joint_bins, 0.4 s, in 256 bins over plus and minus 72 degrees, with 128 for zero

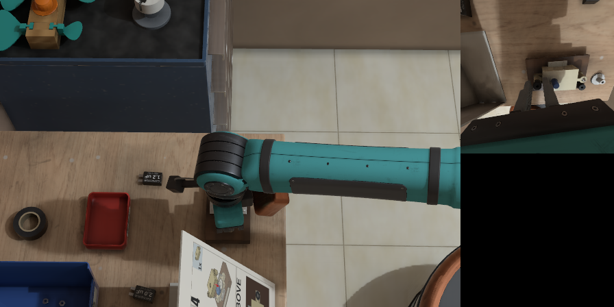R joints 11 8 91 0 80 163, 730 -133 67, 0 0 -100, 10 -100 0, 22. Camera 719 407 1363, 0 -46 -89, -100 3 -2

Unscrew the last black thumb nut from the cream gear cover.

128 128 128 128 128 128 26
